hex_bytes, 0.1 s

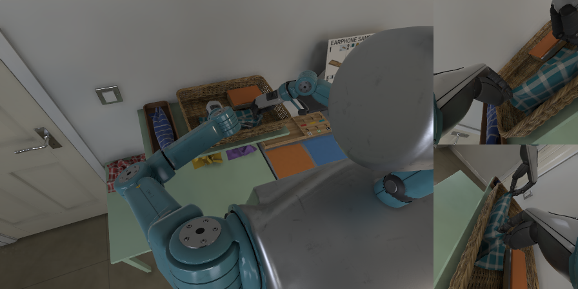R 208 635 610, -8 97 22, -100 -8 -4, 0, tips 14 54 119, 26 56 126, 3 50 123. L 24 617 546, -8 97 23, 27 24 -93, 0, tips 17 -46 122, 20 -57 126, 4 -49 123. Base. Camera 1095, 5 81 58, 100 -6 0

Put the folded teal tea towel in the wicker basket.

7E980E847800800800FFD8008008008008008008008008008017E8849800800800FFF800800800800800800800800800800800800
